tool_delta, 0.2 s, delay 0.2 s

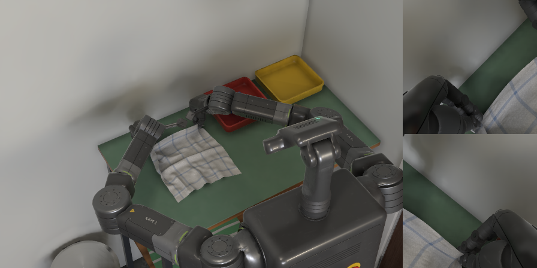R -19 1562 1387, -1 100 2, -54 -2 84, 0, tips 15 41 125, 26 48 125, 8 49 126, -10 43 56, -22 42 51. L -175 1563 1297, -1 100 2, 31 2 -95, 0, tips 17 -44 125, 25 -49 125, 8 -49 127, -10 -43 56, -22 -42 51. Base. Camera 1588, -1 76 65, 100 1 0

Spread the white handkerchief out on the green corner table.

R498500502500500500500t502525489i494488495m497487492r500500500l500500500 L498500501500500500521t498518500i499481501m500481499r500502508l501501505 B500500500
